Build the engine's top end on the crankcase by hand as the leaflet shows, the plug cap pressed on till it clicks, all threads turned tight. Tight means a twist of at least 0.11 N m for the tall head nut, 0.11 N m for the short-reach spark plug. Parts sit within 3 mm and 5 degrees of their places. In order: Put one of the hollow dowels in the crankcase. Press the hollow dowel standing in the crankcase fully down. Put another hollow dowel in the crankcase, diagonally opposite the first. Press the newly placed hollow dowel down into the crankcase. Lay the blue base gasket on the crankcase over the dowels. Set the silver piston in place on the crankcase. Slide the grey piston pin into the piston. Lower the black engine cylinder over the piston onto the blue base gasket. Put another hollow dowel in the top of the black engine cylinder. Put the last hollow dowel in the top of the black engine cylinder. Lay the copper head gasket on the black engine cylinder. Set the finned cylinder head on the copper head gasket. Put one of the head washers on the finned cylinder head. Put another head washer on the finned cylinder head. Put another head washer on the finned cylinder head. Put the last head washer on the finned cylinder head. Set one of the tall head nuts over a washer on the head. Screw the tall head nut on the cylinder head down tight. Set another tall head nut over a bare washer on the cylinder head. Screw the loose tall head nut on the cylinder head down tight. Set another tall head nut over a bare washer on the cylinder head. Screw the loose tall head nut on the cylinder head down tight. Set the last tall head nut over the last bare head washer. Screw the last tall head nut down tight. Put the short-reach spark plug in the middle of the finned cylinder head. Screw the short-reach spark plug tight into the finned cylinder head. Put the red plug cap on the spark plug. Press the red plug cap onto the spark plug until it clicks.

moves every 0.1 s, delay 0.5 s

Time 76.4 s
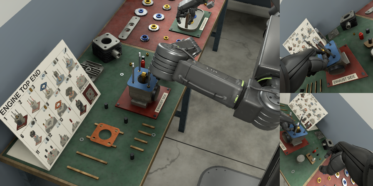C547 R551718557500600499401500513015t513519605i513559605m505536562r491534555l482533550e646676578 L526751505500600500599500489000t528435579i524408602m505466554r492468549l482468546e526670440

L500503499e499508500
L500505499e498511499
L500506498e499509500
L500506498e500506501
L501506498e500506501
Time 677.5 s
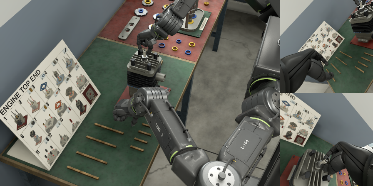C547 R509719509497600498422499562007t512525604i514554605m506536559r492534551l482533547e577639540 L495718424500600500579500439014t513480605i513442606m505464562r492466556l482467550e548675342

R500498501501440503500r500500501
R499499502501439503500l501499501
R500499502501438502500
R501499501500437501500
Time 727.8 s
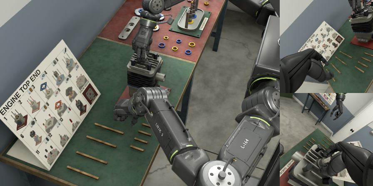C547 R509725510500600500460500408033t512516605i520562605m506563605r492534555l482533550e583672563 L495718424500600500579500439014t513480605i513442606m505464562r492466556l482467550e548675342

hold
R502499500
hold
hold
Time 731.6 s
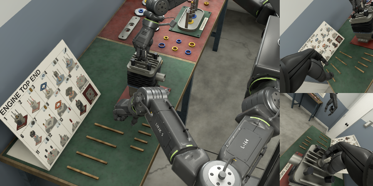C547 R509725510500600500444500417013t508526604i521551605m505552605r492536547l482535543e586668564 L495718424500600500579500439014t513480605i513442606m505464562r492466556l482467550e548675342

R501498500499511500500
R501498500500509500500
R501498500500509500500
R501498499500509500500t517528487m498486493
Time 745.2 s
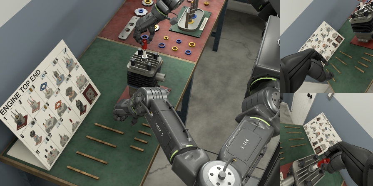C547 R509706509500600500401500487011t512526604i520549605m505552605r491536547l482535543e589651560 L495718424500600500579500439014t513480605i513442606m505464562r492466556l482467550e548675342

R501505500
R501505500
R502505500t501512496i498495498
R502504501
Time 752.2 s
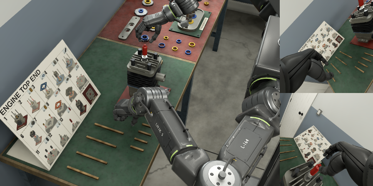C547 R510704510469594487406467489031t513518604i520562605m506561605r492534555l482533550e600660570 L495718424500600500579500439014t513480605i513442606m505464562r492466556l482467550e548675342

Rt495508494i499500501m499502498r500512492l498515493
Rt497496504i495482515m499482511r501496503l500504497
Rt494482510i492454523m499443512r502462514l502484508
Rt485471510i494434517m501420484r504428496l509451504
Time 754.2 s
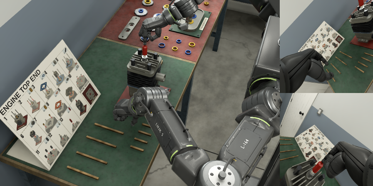C547 R510708510469594486406467489000t518537567i514540605m505537563r492534556l481533550e599662570 L495718424500600500579500439014t513480605i513442606m505464562r492466556l482467550e548675342

hold
hold
hold
R499505500i500495498
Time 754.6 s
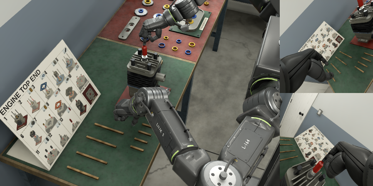C547 R510709510467593486407466489000t518537567i514542605m505537563r492534555l481533550e599663571 L495718424500600500579500439014t513480605i513442606m505464562r492466556l482467550e548675342

R499497500
R499488500
R501481502500500498500i501494498e504485498
R511481510501501498500i500498500e513484501
R521488519501503496500i500501501
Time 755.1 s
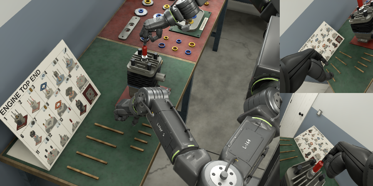C547 R510709510466593486407465489000t518537567i514543606m505537563r492534555l481533550e599664571 L496718424500600500579500439014t513480605i513442606m505464562r492466556l482467550e547675342

R532498532502505493500i500502501
R538506542502507491500
R542510548503508490500i500501500
R544512550503508489500e550509513
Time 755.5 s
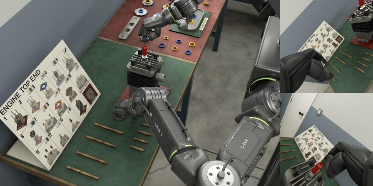C547 R509707510468594486406467489000t518537567i515538604m505537563r492534555l481533550e600661570 L494718424500600500579500439014t513480605i513442606m505464562r492466556l482467550e548675342

R546512550503508489500e551511510
R547512550503508488500
R546512550503508488500i500501500
R546513550503508488500
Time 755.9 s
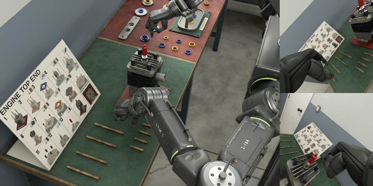C547 R518704519474596489404473493000t518537567i515540604m505537563r492534555l481533550e610659574 L495718424500600500579500439014t513480605i513442606m505464562r492466556l482467550e548675342

R544513548503508489500i500501500
R540514544503507490500i500501500
R530516532502505493500
R519518520502503495500i500501500
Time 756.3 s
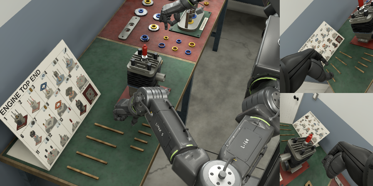C547 R532708536484599494401484501000t518536568i515538604m505537563r492534555l481533550e627663578 L495718424500600500579500439014t513480605i513442606m505464562r492466556l482467550e548675342

R509514510501502497500
hold
R502503501
hold
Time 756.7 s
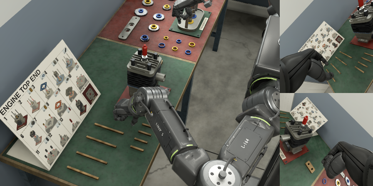C547 R546713552495600498401496509000t518536568i515537603m505537563r492534555l481533550e642672578 L495718424500600500579500439014t513480605i513442606m505464562r492466556l482467550e548675342

hold
hold
hold
hold
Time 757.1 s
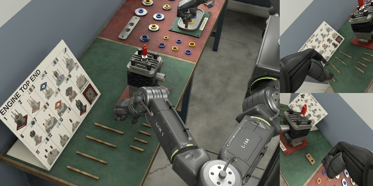C547 R551717557499600499401500512000t518536568i515537603m505537563r492534555l481533550e646675578 L495718424500600500579500439014t513480605i513442606m505464562r492466556l482467550e548675342

R500499499
hold
hold
hold
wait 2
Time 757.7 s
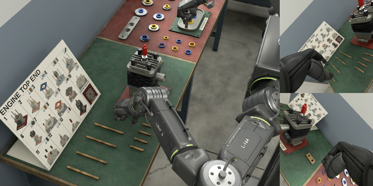C547 R551718557500600499401500513000t518536568i515537603m505537563r492534555l481533550e646675578 L495718424500600500579500439014t513480605i513442606m505464562r492466556l482467550e548675342

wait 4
Rt500501505i499507502m500500502r500500501
Rt498495522i499523505m499502516r500499510l501499503
Rt496476536i498540504m498520535r498508532l501498519
Rt496460530i502542500m499540537r497532544l498518538
Rt497462514i502528497m499549524r497554534l494548533
Rt499475501i502517496m500530508r498541515l494551516
Rt499488498i502509498m500517501r501527500l498536497
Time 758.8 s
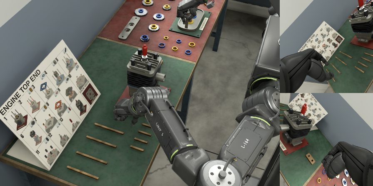C547 R551718557500600499401500513000t518537570i515540604m505536564r492533556l481533550e646675578 L495718424500600500579500439014t513480605i513442606m505464562r492466556l482467550e548675342

Rm500507499r501511498l500515494
Rl501506497
hold
hold
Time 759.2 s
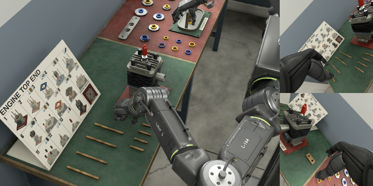C547 R551718557500600499401500513070t513498605i516582606m503580606r489573604l477563592e646675578 L495718424500600500579500439014t513480605i513442606m505464562r492466556l482467550e548675342

hold
hold
hold
hold
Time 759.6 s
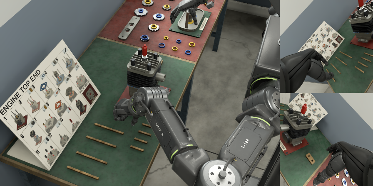C547 R551718557500600499401500513080t513490603i518589604m503590605r489589602l477586587e646675578 L495718424500600500579500439014t513480605i513442606m505464562r492466556l482467550e548675342

hold
hold
hold
hold
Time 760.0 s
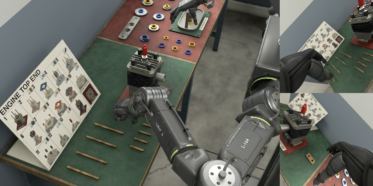C547 R551718557500600499401500513080t513490603i518589604m503590605r489590602l477588586e646675578 L495718424500600500579500439014t513480605i513442606m505464562r492466556l482467550e548675342

hold
hold
hold
hold
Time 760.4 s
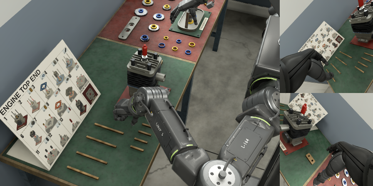C547 R551718557500600499401500513080t513490603i518589604m503590605r489590602l477588586e646675578 L495718424500600500579500439014t513480605i513442606m505464562r492466556l482467550e548675342

done
